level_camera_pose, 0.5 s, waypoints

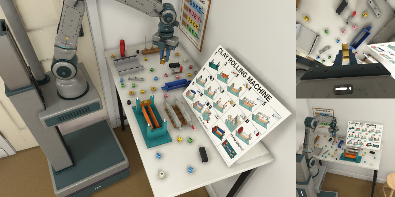R 80 636 897, 1 100 0, 87 0 -49, 19. Camera 796, 0 72 70, 100 0 0
R520659474501600500587500451019

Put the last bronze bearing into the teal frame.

R514659427501600500563500422000
